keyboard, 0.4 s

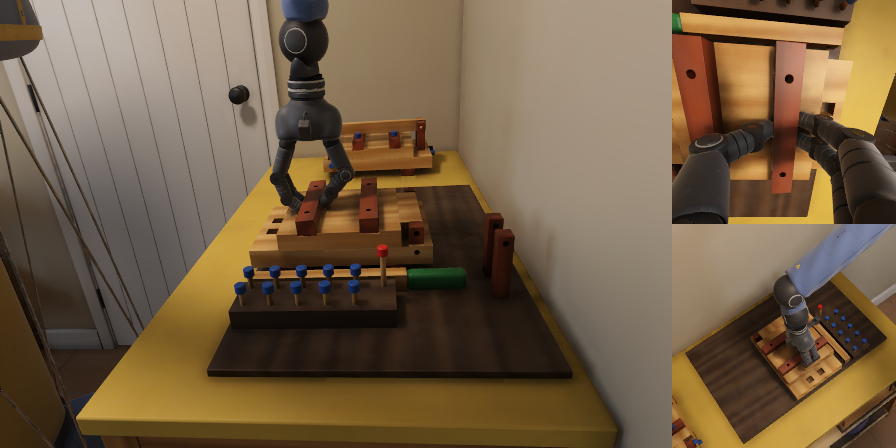R -62 277 750, -4 100 1, -100 -4 8, 24, tips 0 -23 174, 15 23 177, -15 24 177. Base. Camera 394, -3 40 92, 100 8 0

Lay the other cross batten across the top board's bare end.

> d2 f4 i1 j6 x15
